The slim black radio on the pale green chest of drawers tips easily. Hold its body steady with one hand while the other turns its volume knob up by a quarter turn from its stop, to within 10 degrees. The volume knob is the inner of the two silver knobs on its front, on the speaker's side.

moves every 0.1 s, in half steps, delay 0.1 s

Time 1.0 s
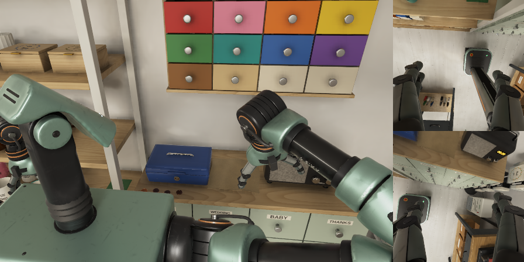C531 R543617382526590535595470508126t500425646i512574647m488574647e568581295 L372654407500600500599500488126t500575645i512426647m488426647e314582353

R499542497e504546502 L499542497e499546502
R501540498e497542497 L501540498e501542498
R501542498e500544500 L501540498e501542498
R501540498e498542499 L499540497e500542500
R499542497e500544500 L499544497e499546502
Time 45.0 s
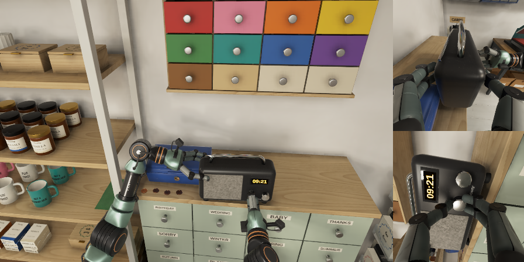C531 R543671419507500600523597499016t500482645i512515645m488518646e563702292 L505653438595531494493500400080t500551645i512454647m488454647e421699404

R496500498497500466500i500490496
R496500498497500466500
R496500498498500473500
R496500498499500482500
R496500498500500489500
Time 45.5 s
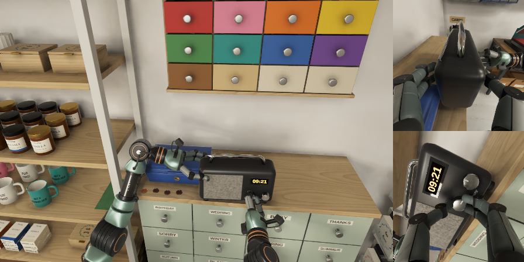C531 R543671419507500600546589497016t500482645i512515645m488517646e563701291 L505653438595530494493500400080t500551645i512454647m488454647e421699404

hold
hold
R499498497498500499500
R499498497499500497500
R499498497500500496500
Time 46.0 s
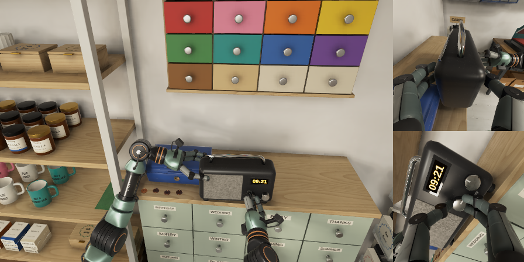C531 R543671419507500600550586497016t500482645i512515645m488517646e563701291 L505654438595531494493500400080t500551645i512454647m488454647e421699404

R499498497500500496500
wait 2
Rt500513495i500493498m500490497
Rt500505498i500498499m500497499
Rt500499500i500501500m500501500
Rt500498500i500502500m500502500
R496496498501500498500t500497500i500503500m500503500
R496496498t500497500i500504500m500504500
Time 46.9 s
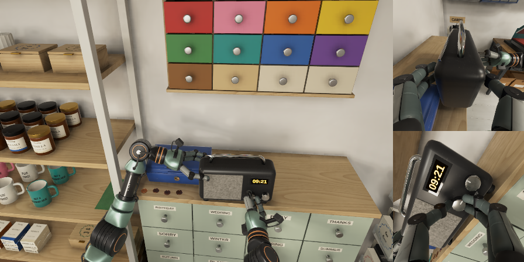C531 R543671419507500600552585496021t500479645i512516645m488519646e563701291 L505654438595531494493500400080t500551645i512454647m488454647e421699404

Rt500495500i500507501m500505500
Ri500507501
hold
hold
Rt500499501
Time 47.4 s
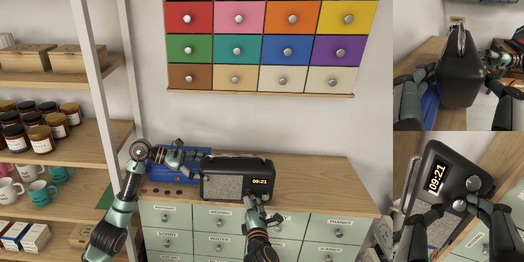C531 R543671419507500600553585496033t500474645i512524646m488525646e563701291 L505653438595531494493500400080t500551645i512454647m488454647e421699404

R497498492
R497498486m500501500
R496498477i500501501
R495498470
R494498467
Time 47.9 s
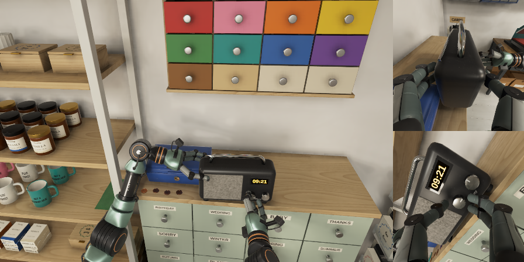C531 R543671415507500600553585497035t500474646i512525647m488525646e566707291 L505654438595531494493500400080t500551645i512454647m488454647e421699404

R494498472
R497498481
R497498490
hold
hold
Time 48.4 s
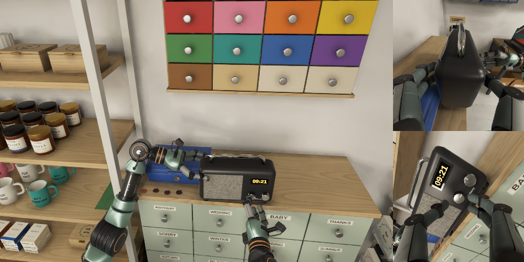C531 R543671411507500600553585496035t500474646i512526647m488525646e569712292 L505653438595531494493500400080t500551645i512454647m488454647e421699404

hold
Lt500490501i500508500m500508500
Lt500499500i500500501m500500501
Lt500501500i500499500m500499500
Lt500502500i500498500m500498500
Lt500504500i500497500m500497500
Lt500507500i500492500m500492500
Lt500511500i500486500m500486500
hold
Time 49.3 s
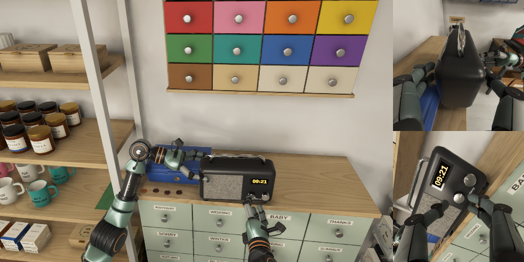C531 R543671411507500600553585496035t500474646i512526647m488525646e569712292 L505653437595530493493500400099t500560646i512444647m488444647e421699404

Lt500505500m500493499
Lt500501500
hold
hold
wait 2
R496496498
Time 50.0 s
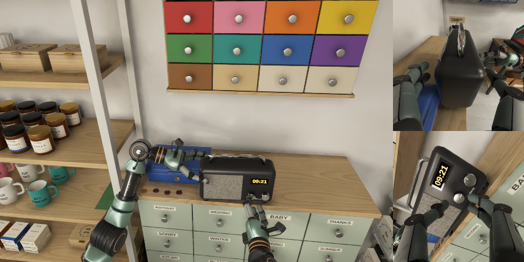C531 R543671411507500600553585496035t500474646i512526647m488525646e569712292 L505653438595530493493500400110t500564646i512437647m488437646e421699404

R496490498e493488495 L499492497
R499484497e496484498 L497484497e499484497
R499476497e502480501 L497476497e501476498
R498470499e503474503 L496472498e500472500
R496464498e503466503 L498464499e502466501
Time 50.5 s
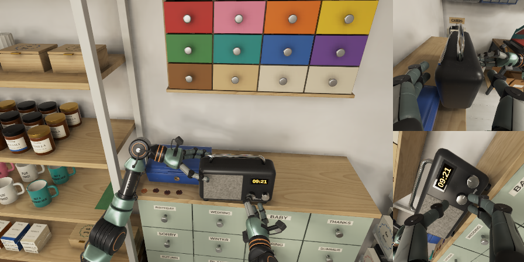C531 R543668411507500600553585496035t500474646i512526647m488525646e568709291 L505651437595530493493500400110t500564646i512437647m488437646e420696403

R496458498e502460501 L496458498e500460500
R497452497e495450496 L497452497e500450496
R497446497e483440489 L497448497e496440488
R498448499e487444490 L496448498e496442488
R496452498e493450497 L496452498e499448493
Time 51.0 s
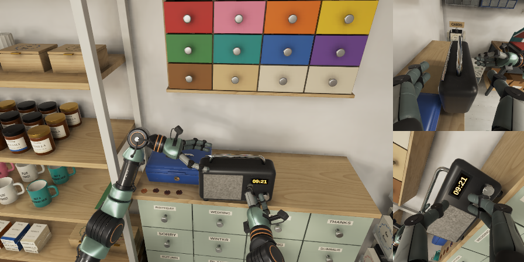C531 R543657411507500600553585496035t500474646i512526647m488525646e566696289 L505640437595531493493500400110t500564646i512437647m488437646e420685402

R498458499e502460501 L498458499e501458498
R498458499e502460501 L498458499e501458498
R497458497e505464504 L499460497e501464503
R497456497e502460501 L497458497e502460501
R496458498e503462503 L497460497e502462501
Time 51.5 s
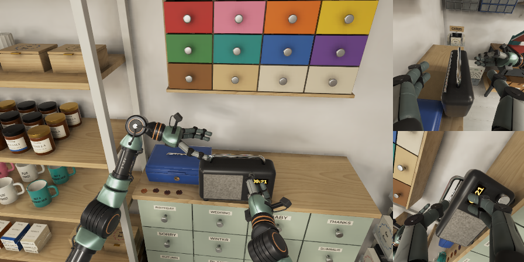C531 R543645411507500600553585496035t500474646i512526647m488525646e565683289 L505628437595530493493500400110t500564646i512437647m488437646e420671401

R498460499e505462504 L496460498e501462503
R496458498e500458500 L496458498e501458498
R497456497e498456499 L498456499e499454497
R497456497e502460501 L497456497e500458500
R497458497e505460504 L497456497e501460503
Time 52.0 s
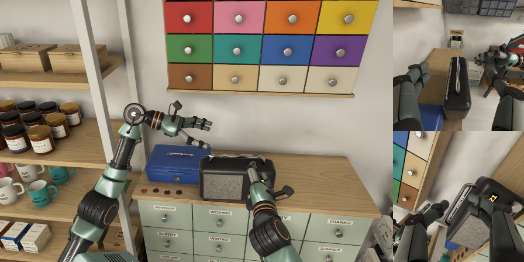C531 R543634411507500600553585496035t500474646i512526647m488525646e565672289 L505617438595531493493500400110t500564646i512437647m488437646e420660401

R498458499e503460503 L496458498e501460503
R498456499e501458503 L496458498e500460500
R496456498e500458500 L497458497e500458500
R497456497e500458500 L497456497e501456498
R497460497e507464505 L497460497e501464503
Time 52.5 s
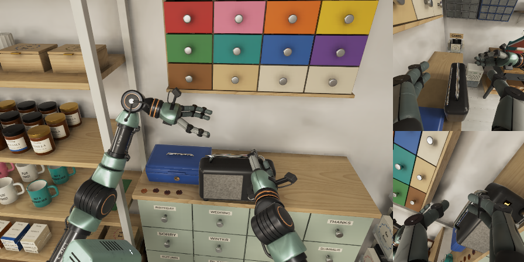C531 R543625411507500600553585496035t500474646i512526647m488525646e565664289 L505608438595531493493500400110t500564646i512437647m488437646e420651401

R499458497e507462505 L496460498e501464503
R496458498e503460503 L498460499e502460501
R496458498e502458501 L496458498e500458500
R496458498e501458503 L497456497e502458501
R497458497e503460503 L497458497e502460501
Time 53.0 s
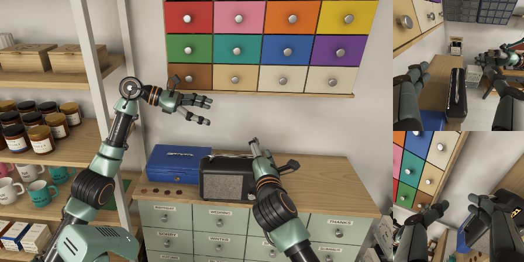C531 R543615411507500600553585496035t500474646i512526647m488525646e566654289 L505597438595531493493500400110t500564646i512437647m488437646e420641401

R499456497e503460503 L497458497e502460501
R499454497e498456499 L497456497e499456497
R496456498e498456499 L496456498e501456498
R494458498e503460503 L494458498e501460503
R496456498e505460504 L496456498e501460503
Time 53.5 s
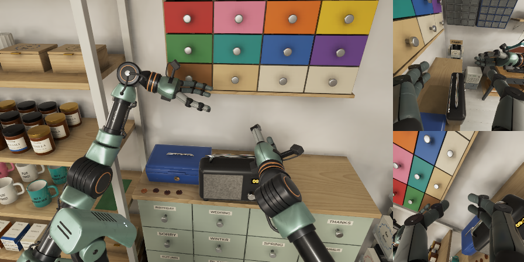C531 R543604411507500600553585496035t500474646i512526647m488525646e565643289 L505587438595531493493500400110t500564646i512437647m488437646e420630401

R499456497e503458503 L499456497e502458501
R499454497e500456500 L497456497e501456498
R497456497e500458500 L495458496e501458498
R496458498e500460500 L495458496e501458498
R496458498e503460503 L497458497e500460500
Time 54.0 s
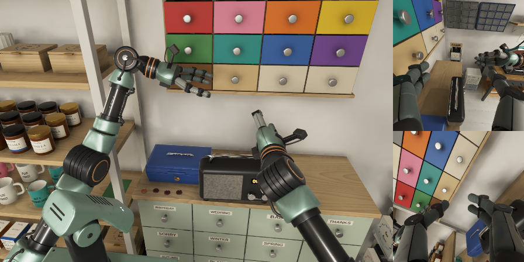C531 R543592411507500600553585496035t500474646i512526647m488525646e565630289 L505575438595531493493500400110t500564646i512437647m488437646e420618401

R497458497e503460503 L496458498e502460501
R497460497e505462504 L496460498e501462503
R497458497e503460503 L497458497e502460501
R496456498e501458503 L497458497e502460501
R496456498e501458503 L497458497e502460501
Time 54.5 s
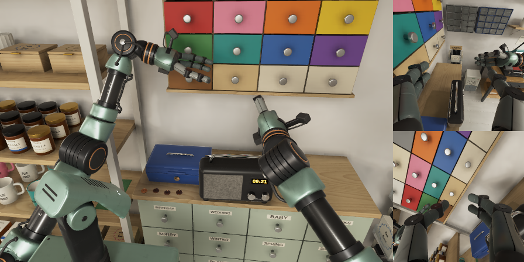C531 R543582411507500600553585496035t500474646i512526647m488525646e566620289 L505565438595531493493500400110t500564646i512437647m488437646e420608401

R497462497e508466506 L497462497e502466505
R497466497e516476513 L497466497e504476510
R496474498e520484515 L497474497e504484510
R498480499e511486509 L496482498e502486505
R496488498e503490503 L496488498e502490501
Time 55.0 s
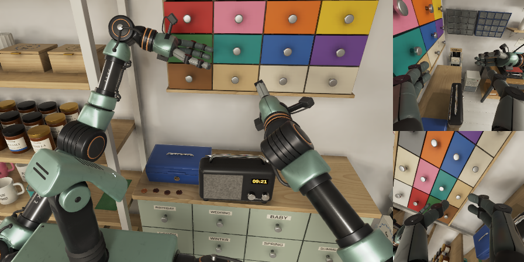C531 R543574411507500600553585496035t500474646i512526647m488525646e568614291 L505557438595530493493500400110t500564646i512437647m488437646e420602403

hold
hold
hold
L497498497
hold
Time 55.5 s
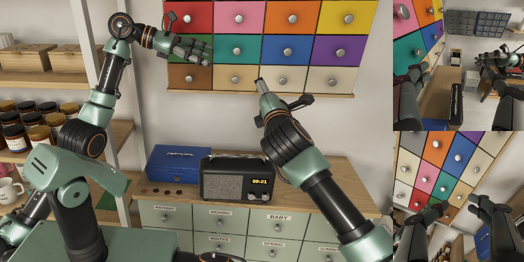C531 R543573411507500600553585496035t500474646i512526647m488525646e569613291 L505556438595530493493500400110t500564646i512437647m488437646e421601403

R496506500497500503500
R495528507485500509500
R491556516474498515500
R488582525465496522500
R485598531460494529500
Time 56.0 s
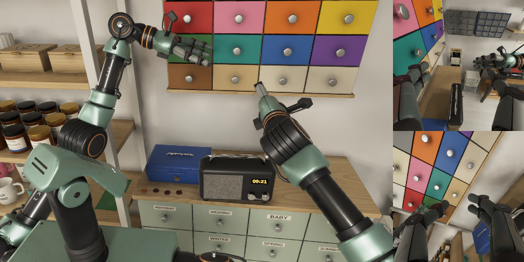C531 R542579413507509599548587489035t500474646i512526647m488525646e568611292 L505556438595530493493500400110t500564646i512437647m488437646e421601403

R485602531459494531500
R483602530461494532500
R482604529461494532500
R480602528461496532500
R480604527461496532500
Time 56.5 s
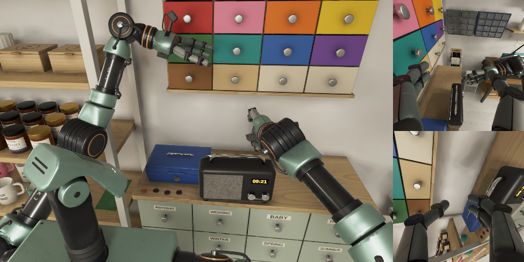C531 R538607421494543590525588460035t500474646i512526647m488526646e572610301 L505556438595530493493500400110t500564646i512437647m488437646e421601403

R483600525464496531500
R485596526469496528500
R490574529476498521500
R495542528487500510500
R496518524t500506500i500494500m500496501
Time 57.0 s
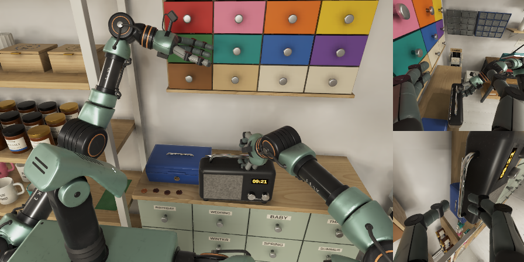C531 R534633429477564573505576435035t500474646i512526647m488526646e575608312 L505556438595531493493500400110t500564646i512437647m488437646e421601403

R497510518
R499510517t500506499i500494499m500495500
R502508516t500506500i500494500m500494500
R501506513t500505500i500494500m500494500
R500502511t500505500i500499500m500494500
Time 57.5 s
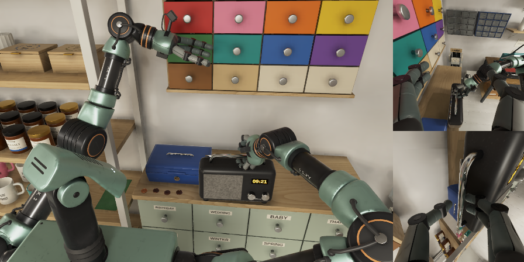C531 R535637435477565572504575434022t500481645i512519647m488520647e570599316 L505556438595530493493500400110t500564646i512437647m488437646e421601403

R499502508t500505500i500501500m500499500
R499502508t500505500
R499502508t500505500i500502500
R498502506t500505500m500500499
R499504502t500505500
